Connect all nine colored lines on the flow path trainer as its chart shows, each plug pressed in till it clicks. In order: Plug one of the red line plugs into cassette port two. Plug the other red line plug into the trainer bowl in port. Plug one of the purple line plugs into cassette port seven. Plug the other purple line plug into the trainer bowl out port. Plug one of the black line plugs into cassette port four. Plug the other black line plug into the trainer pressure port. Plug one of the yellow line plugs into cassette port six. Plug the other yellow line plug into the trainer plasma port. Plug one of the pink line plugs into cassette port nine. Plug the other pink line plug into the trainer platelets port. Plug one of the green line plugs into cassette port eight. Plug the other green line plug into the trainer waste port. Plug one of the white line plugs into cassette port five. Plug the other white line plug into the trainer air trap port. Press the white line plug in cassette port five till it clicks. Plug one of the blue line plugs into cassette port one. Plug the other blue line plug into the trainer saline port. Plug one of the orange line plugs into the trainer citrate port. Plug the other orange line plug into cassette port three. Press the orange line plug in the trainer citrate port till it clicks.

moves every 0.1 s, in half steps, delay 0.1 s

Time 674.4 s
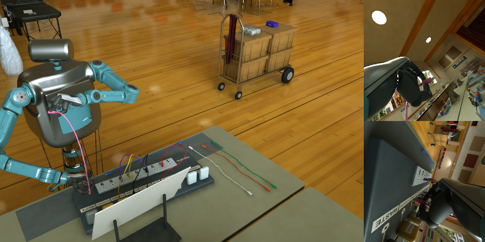C532 R389790540572555458550500586001t518534606i519555608m507545563e277739550 L360681547450544426525590537002t518466606i519444607m507455562e429706647

R554520468 L552520464500494500500
R552512468 L552510464500496500500
R550506471e562504500 L552504466500496500500
R544502473e554498498 L546500471
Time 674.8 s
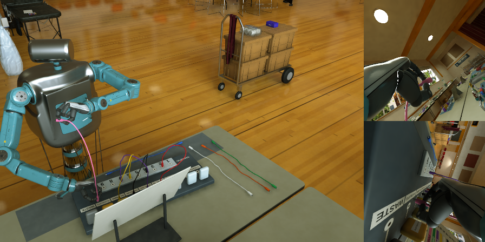C532 R400795533573554458550500587001t518534606i519555608m507545563e291744553 L370686540452544424523590537002t518466606i519444607m507455562e432696648

R535500478e544498499 L537500477
R523500486e530498500 L523500486
R515498491 L514498493
L506498496
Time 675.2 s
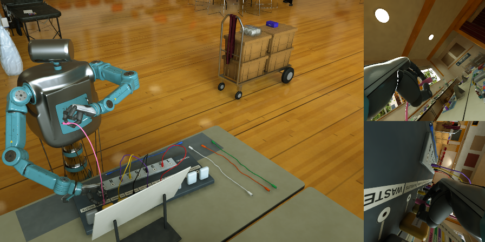C532 R408795529572554458550500586001t518534606i519555608m507545563e301744553 L378686535453544423523590537002t518466606i519444607m507455562e431686647

hold
hold
hold
hold
hold
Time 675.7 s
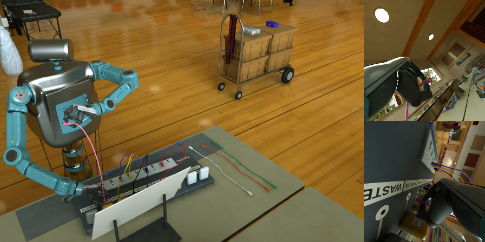C532 R409795528572555458550500586001t518534606i519555608m507545563e302744553 L379686534453544423523590538002t518466606i519444607m507455562e431685647

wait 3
R502504500 L500504500
R502508502 L500508500
R502510504 L500512500
R500512504 L500512500
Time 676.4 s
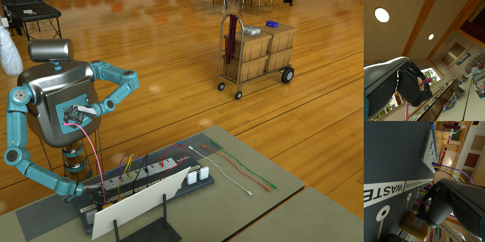C532 R409795528572554458550500586001t518534606i519555608m507545563e302744553 L379686534453544423523590538002t518466606i519444607m507455562e431685647

R500510502 L500508500
R500506500 L500506500
R500504500 L500506500
R498506500 L500506500
